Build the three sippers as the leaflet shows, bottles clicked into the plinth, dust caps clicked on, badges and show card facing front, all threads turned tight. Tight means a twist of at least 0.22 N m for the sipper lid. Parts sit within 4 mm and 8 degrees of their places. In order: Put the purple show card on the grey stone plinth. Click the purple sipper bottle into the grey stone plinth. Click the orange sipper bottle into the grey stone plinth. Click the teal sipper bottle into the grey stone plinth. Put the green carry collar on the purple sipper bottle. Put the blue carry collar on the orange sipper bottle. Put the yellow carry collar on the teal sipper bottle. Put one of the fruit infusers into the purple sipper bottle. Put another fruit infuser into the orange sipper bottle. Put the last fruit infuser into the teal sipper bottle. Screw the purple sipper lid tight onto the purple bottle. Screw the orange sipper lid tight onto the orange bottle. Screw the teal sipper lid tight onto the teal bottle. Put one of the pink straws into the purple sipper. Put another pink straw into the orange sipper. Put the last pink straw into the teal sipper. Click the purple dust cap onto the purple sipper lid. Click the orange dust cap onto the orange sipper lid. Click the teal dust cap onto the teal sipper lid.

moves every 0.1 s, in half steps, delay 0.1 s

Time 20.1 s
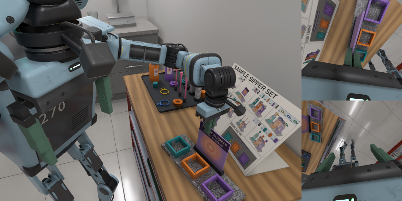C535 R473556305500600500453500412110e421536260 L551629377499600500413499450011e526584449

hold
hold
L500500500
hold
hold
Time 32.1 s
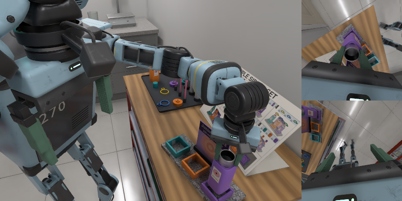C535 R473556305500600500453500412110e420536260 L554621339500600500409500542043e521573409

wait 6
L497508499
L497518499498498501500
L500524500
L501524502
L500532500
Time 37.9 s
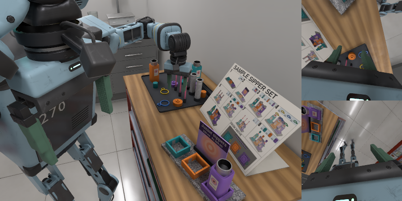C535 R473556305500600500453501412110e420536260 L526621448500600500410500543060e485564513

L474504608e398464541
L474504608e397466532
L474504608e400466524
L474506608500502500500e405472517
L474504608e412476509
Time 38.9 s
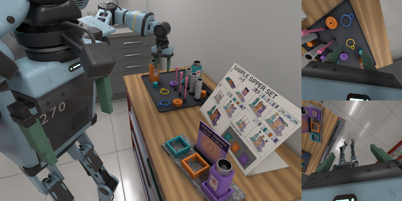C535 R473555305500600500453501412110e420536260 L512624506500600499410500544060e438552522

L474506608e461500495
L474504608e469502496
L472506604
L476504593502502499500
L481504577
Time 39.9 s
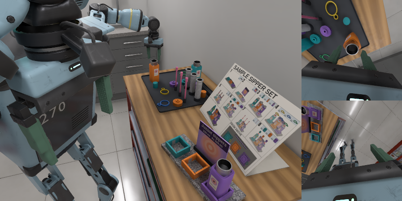C535 R473556305500600500453500412110e421536260 L502626543500600500410500544060e430553521

hold
hold
hold
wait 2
L500510500500502500500
L500522500500506500500
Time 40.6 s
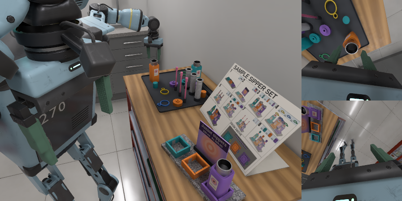C535 R473556305500600500453500412110e421536260 L502626543500600500411500545060e431554521

L500530500
L500534500500504500500
L500530500
L500522500
L500512500
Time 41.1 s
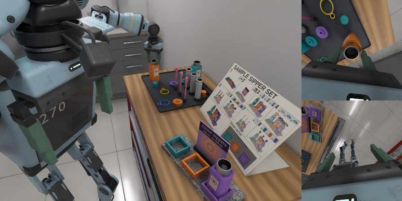C535 R473556305500600500453500412110e421536260 L502634543500600500412500548060e432556522

L500506500
hold
L500502500
L500500500500500500460
L500500500500500500460
L500500500500500500460
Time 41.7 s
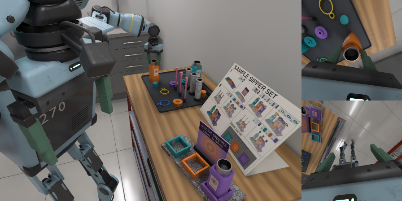C535 R473556305500600500453500412110e421536260 L502635543500600500412500548044e432556522

L500500500500500500460
L500500500500500500490
L500500500500500500490
L500500500500500500490
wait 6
L500488500
L503474496
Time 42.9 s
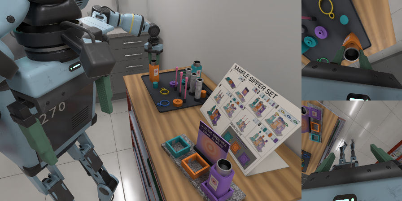C535 R473556305500600500453500412110e421536260 L502635543500600500412500548043e432556522

L512460485500502500500
L528450468500504500500e507492501
L547456442500510500500
L558468421500514500500
L560482406500518500500
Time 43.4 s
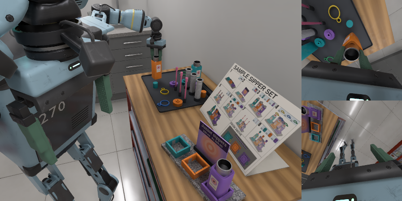C535 R473556305500600500453500412110e420536260 L510624534500600500415500552043e437553522

L555488402500520500500
L546494398498524501500
L540496394498524501500e548512502
L535496392499526498500
L529496391499528498500
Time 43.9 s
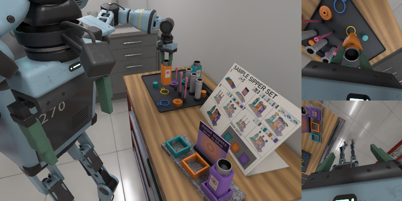C535 R473556305500600500453500412110e420536260 L523622507500600500427500568043e450555523

L521496388500530500500
L516496386500530500500
L512496388498530501500
L508496388498532501500e568528488
L505496387500534500500
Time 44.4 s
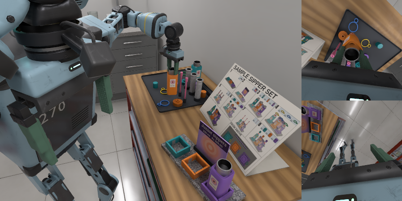C535 R473556305500600500453500412110e420536260 L528621474500600500451500587043e467559520

L502496386500534500500
L498496386500534500500
L497496385498532501500
L495496386498532501500
L496496387500534500500
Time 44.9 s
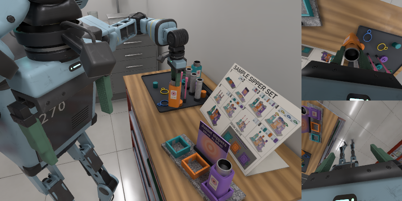C535 R473556305500600500453500412110e420536260 L528620447500600500477500597043e490567511

L498496386500534500500
L500496386498532501500
L501496387497530499500e580526412
L502496386499530498500e577520404
L505496387500530500500e570518396
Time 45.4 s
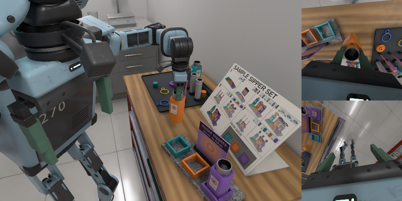C535 R474556305500600500453500412110e421536260 L528619416500600500507500600043e513575488

L510496387500528500500e560516393
L514496387499526498500e550510391
L518496387497524499500
L525498391498522501500
L529498395500520500500
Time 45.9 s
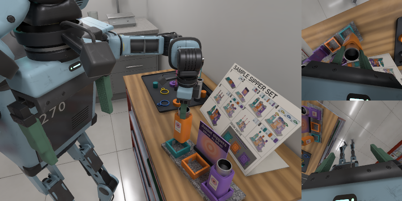C535 R473556305500600500453500412110e421536260 L531619386499600500532500595043e525578458

L530502406499516498500
L531504421499512498500
L527504443499508498500
L520506465
L513504482497502499500
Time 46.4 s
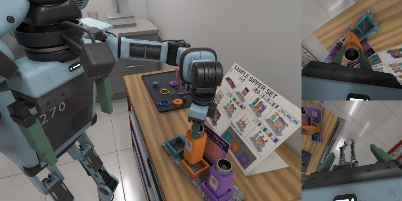C535 R473556305500600500453500412110e421536260 L538620365500600500543500590043e527578439

L506502490
L503500496500500500500
hold
hold
hold
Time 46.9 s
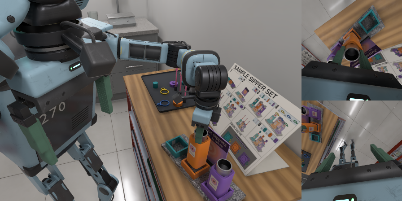C535 R473556305500600500453500412110e421536260 L540620363500600500544500590043e527578438

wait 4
L500510500
L498520501500498500500
L499524503
L500524500
L500534500
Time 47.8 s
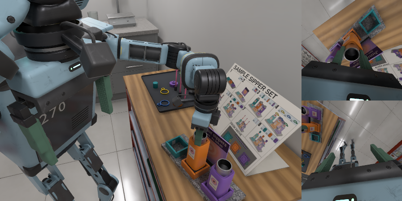C535 R473556305500600500453500412110e421536260 L540624363500600500543500590043e527580438

L500540500
L500536500
L500528500
L500522500
L500524500
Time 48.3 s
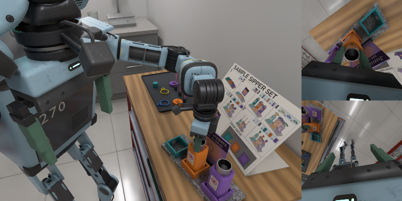C535 R473556305500600500453501412110e421536260 L540631363500600500543500590043e526583438

hold
L500522500
L500512500e500498504
L500502500
L500498500
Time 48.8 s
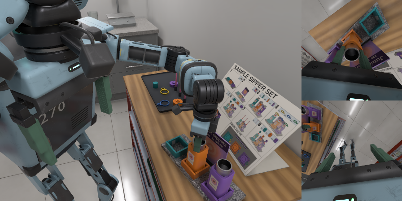C535 R473556305500600500453500412110e421536260 L540631363500600500543500590043e527582439

L500494500
hold
hold
hold
hold
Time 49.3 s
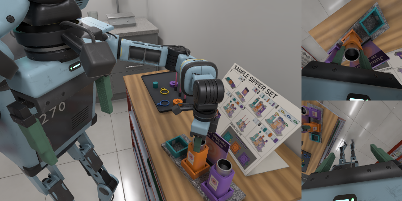C535 R473555305500600500453500412110e420536260 L540631363500600500543500590043e527582439

L500496500
L500500500500500500513
hold
hold
hold
hold
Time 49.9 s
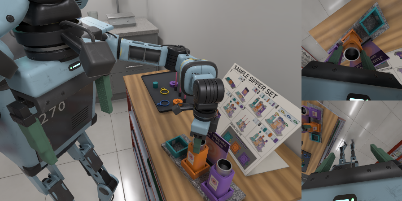C535 R473556305500600500453500412110e420536260 L540631363500600500543500590056e527582439

hold
hold
L500490500
L501476502
L501464502
L503460510500500500504
